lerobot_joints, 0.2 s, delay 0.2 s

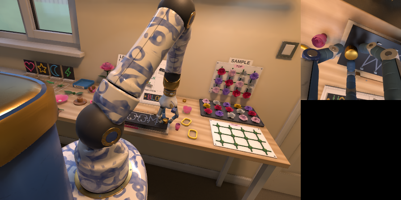R joints 38 37 25 111 -24 37 -80, 474 -136 58, 0 0 -100, 14 99 0, 33, tips 0 -24 147, 22 12 146, -21 13 147. Torso joints 517. Base. Camera -232 -161 550, 87 14 -48, 20 -98 8
{"j1.pos": 38.0, "j2.pos": 36.9, "j3.pos": 24.7, "j4.pos": 110.9, "j5.pos": -24.2, "j6.pos": 37.2, "j7.pos": -80.2, "grip.pos": 23, "thumb_x.pos": 0.0, "thumb_y.pos": -24.4, "thumb_z.pos": 146.7, "index_x.pos": 21.6, "index_y.pos": 12.5, "index_z.pos": 146.2, "middle_x.pos": -20.8, "middle_y.pos": 12.6, "middle_z.pos": 146.8, "t1.pos": 516.9, "forward.pos": 0.0, "left.pos": 0.0, "turn_left.pos": 0.0}

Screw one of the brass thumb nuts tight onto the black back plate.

{"j1.pos": 48.1, "j2.pos": 40.9, "j3.pos": 38.1, "j4.pos": 110.8, "j5.pos": -37.4, "j6.pos": 41.4, "j7.pos": -122.3, "grip.pos": 23, "thumb_x.pos": 0.0, "thumb_y.pos": -24.4, "thumb_z.pos": 146.6, "index_x.pos": 21.6, "index_y.pos": 12.7, "index_z.pos": 146.2, "middle_x.pos": -20.2, "middle_y.pos": 12.3, "middle_z.pos": 146.7, "t1.pos": 517.2, "forward.pos": 0.0, "left.pos": -0.1, "turn_left.pos": 0.0}
